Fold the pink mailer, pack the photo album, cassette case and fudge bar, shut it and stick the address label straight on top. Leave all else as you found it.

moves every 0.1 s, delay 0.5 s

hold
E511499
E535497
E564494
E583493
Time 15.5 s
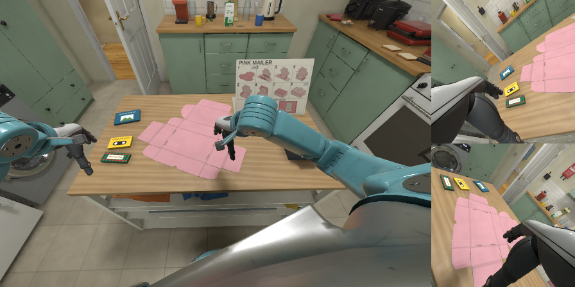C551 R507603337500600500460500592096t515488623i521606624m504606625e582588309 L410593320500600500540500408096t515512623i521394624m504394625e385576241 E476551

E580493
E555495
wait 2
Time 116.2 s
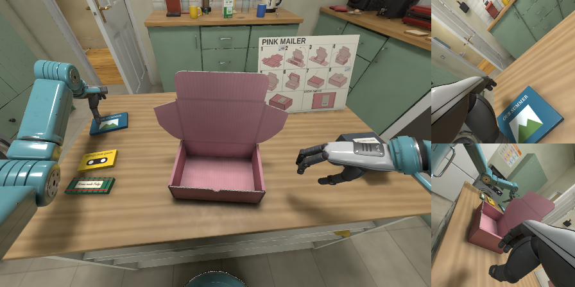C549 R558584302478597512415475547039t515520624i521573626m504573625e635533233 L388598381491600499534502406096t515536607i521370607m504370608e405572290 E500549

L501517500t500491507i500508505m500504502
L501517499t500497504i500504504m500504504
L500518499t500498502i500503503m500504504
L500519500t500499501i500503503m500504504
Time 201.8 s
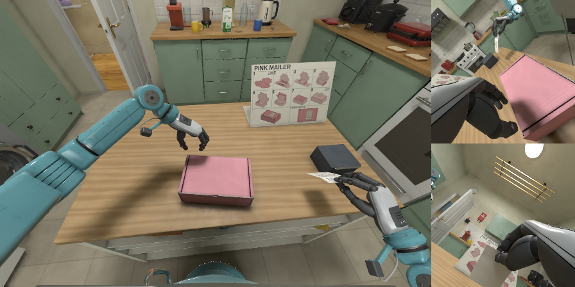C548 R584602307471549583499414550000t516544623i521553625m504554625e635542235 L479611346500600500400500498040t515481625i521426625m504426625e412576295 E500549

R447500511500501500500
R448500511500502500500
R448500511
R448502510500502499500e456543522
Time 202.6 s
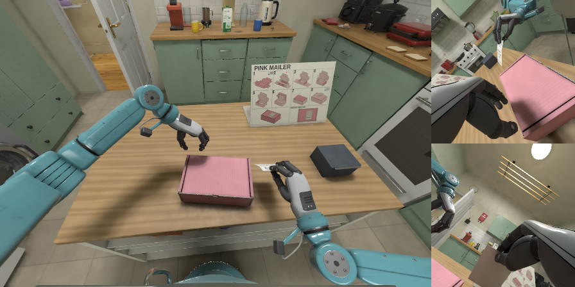C548 R543601315476548584502413550000t516544623i521553625m504553625e620582248 L479611346500600500400500498040t515481625i521426625m504426625e412576295 E500549

R473519496
R487521492
R496522491
R499522491
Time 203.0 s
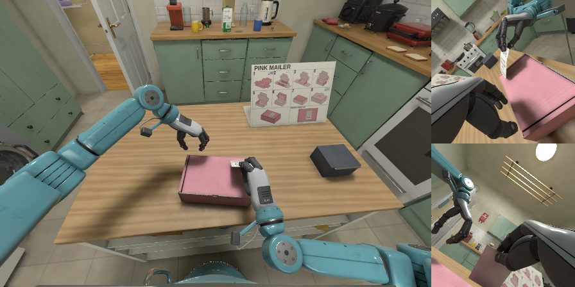C548 R518603320479548585503413549000t516544623i521553625m504553625e600599257 L479611346500600500400500498040t515481625i521426625m504426625e412576295 E500549

R500520492
R500512495
hold
Rt503526487m501489493
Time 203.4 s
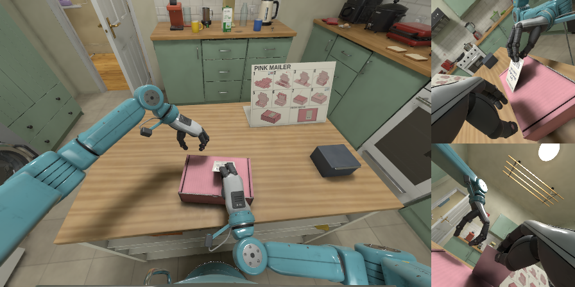C548 R505610319480548585503413550000t516544623i521553625m504553625e587606257 L479611346500600500400500498040t515481625i521426625m504426625e412576295 E500549

hold
hold
hold
hold
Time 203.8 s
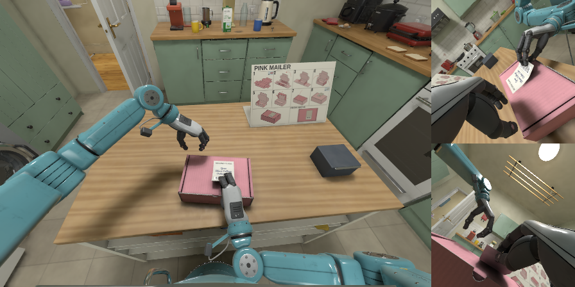C548 R505618316480548585503413550000t516544623i521553625m504553625e587607254 L479611346500600500400500498040t515481625i521426625m504426625e412576295 E500549

L500499500
hold
hold
hold
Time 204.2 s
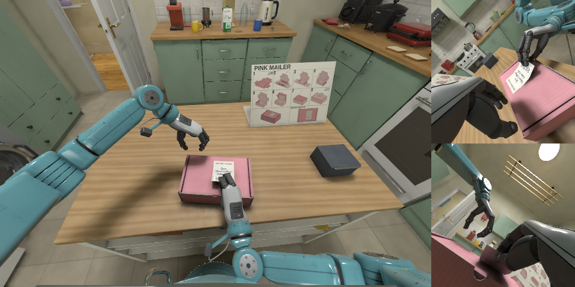C548 R505618316480548585503413550000t516544623i521553625m506553625e586607254 L479611346500600500400500498040t515481625i521426625m504426625e412576295 E500549

R499500501 L517503495500502499500t500497499i500501500
R499500502500501500500 L534505490500503498500t500492499i500504500m500502500
R499500502 L543506487500504498500t500498500i500501500m501500500
R499501502 L543506487500504498500t500492498i500505499m500503499
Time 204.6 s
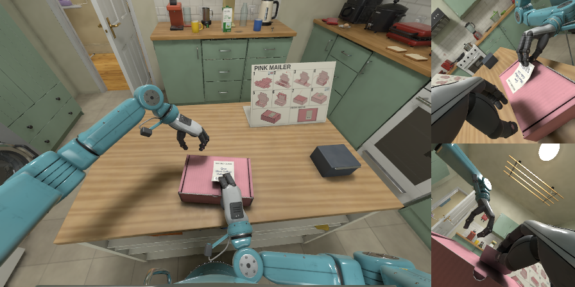C548 R505618316480548585503413550000t516544623i521552625m506553625e586607254 L479610346500600500400500498040t515481625i521426625m504426625e412576295 E500549

R498500502 L542506487500504497500t500501500i500502500m500502500
R498500502 L539505488500504497500t500496500i500503500e522503503
L525503492t501490498i500506499m500503499
Lt500501500i500501500m500501500
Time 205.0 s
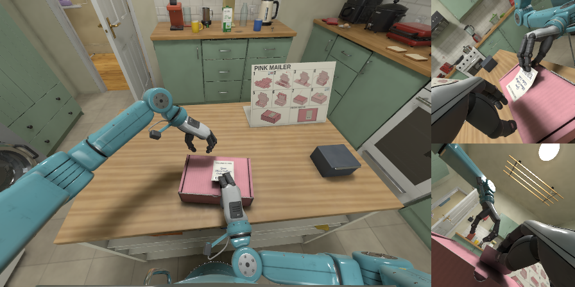C548 R505618316481548585504413550000t516544623i521552625m506553625e586607254 L489612344502600500400502501034t515476624i521428625m504427625e416577296 E500549

Lt500506501i500498501
Li500496501
hold
L500508499
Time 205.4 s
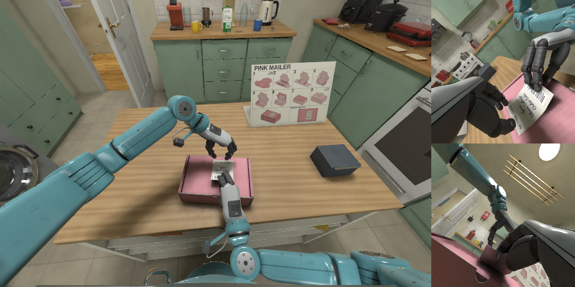C548 R504618317481548585504413550000t516544623i521552625m506553625e585607255 L504614339505600499400505507029t515474624i521431625m504429625e426579297 E500549

Rt504526486m498488493 L499521496
L499526494
Rm500489494 L499522496
Rm504492496 L500514499
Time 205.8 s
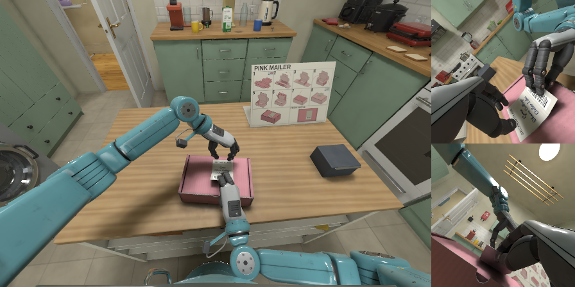C548 R504618317481548585504413550000t516544623i521552625m506553625e585607255 L506614338505600500400505507030t515475624i521431625m504430625e427579297 E500549

Lt499500500
Rt502514495i499488495m500496498
Rt499500500i500499500m498499499 L499510499
Rt499499500i500501500m498500500
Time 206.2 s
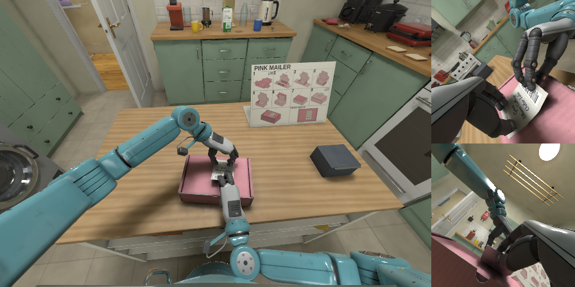C548 R504618317481548585504413550000t515543623i521552625m501552624e585607255 L506622337505600500400505507032t516477624i521430625m504430625e427582295 E500549

Rt500498500i500501500m499501500 Lt498500501
Rt500498500i500502500m499502500
Rt500498500i500503500m499503500 Lt498500501
R500500501t500491500i500508500m499509500
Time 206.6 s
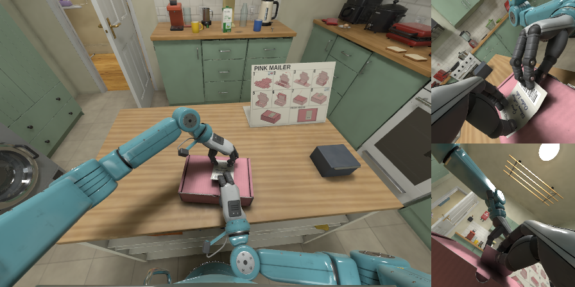C548 R504618317481548585504413550000t515543623i520553625m503553625e585608255 L506622337505600500400505507032t516476624i521430625m504430625e427583295 E500549

Rt501488500m501508500
Rt501488500i501505500
Rt501492500m502502500 Lt498500500
Ri500501500
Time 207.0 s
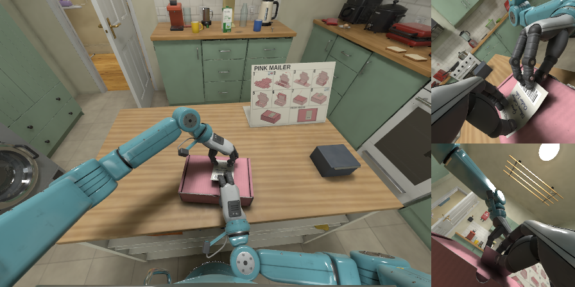C548 R504618317481548585504413550000t515540624i520555625m502555625e585608255 L506622337504600500400504507031t516476624i521430625m504430625e427583296 E500549

Rt501498501m501500501 Lt497500500
Rt501500501
hold
Rt501502500
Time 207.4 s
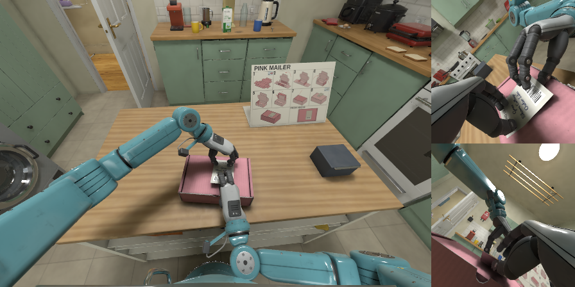C548 R504618317481548585504413550020t515528624i521562625m502563625e585608255 L506622337504600500400504507031t516476624i521430625m504430625e427583296 E500549

Rt501503500
Rt501503500
Rt501503500 Lt497500501
R500500502t501503500
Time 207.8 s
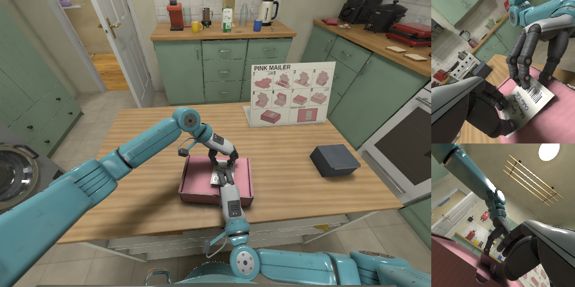C548 R504618317481548585504413550023t515525625i521563625m504563626e585608255 L506622337504600500400504507031t515476624i521430625m504430625e427583296 E500549

L499510500
hold
hold
hold
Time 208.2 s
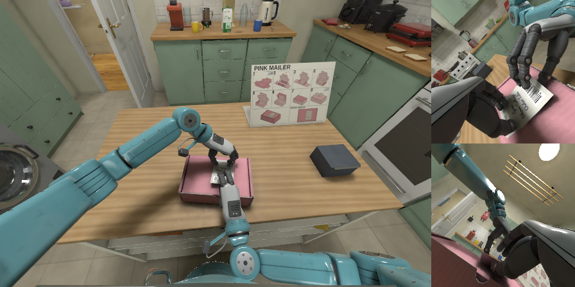C548 R504618317481548585504413550020t515528625i521563625m504563626e585608255 L506622337504600500400504507031t515476624i521430625m504430625e427583296 E500549

R500500496 Lt497501500
R500499491
R500498488
R500498488t499500500e501501497 Lt497501500
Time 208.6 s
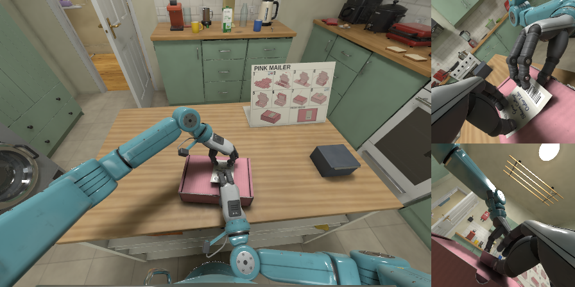C548 R504618317481548585504413550018t516531624i521563625m504563626e585608255 L506622337504600500400504507031t515476625i521430625m504430625e427583296 E500549

R504498489500499500500
R511497491500497500500t499499500m501501500
R520495494500495500500t500499500 Lt497501500
R527494497500492500500t500498500i500502501m500502500
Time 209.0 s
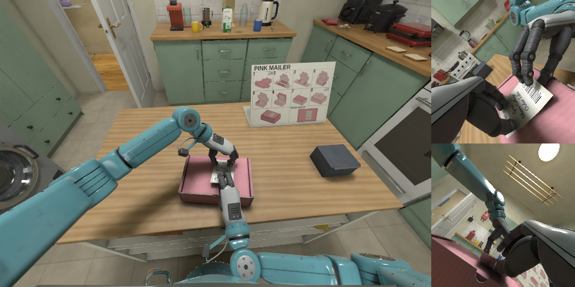C548 R504617315481548585504413550018t516531625i521563625m504563626e585608254 L506622337504600500400504507031t515476625i521430625m504430625e427583296 E500549

R535492501500490500500
R541490503500489501500t500498500i500503500m500502500
R546488503500488501500t500498500e555450500
R545488503500488500500
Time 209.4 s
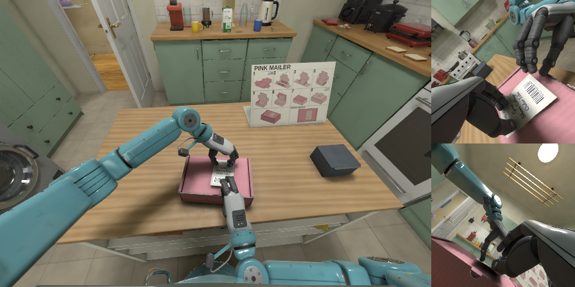C548 R507616310478548585502413550019t515530625i521563625m504564626e588607252 L506622337504600500400504507031t515476624i521430625m504430625e427583296 E500549

R529492503500492500500
R511498502
hold
hold
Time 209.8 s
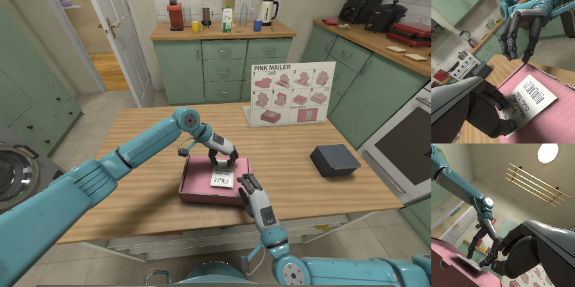C548 R522612309466548581495413550023t515528625i521566626m504566626e607595252 L506622337504600500400504507031t515476624i521430625m504430625e427583296 E500549

hold
L499500497
L499492492
L499493481
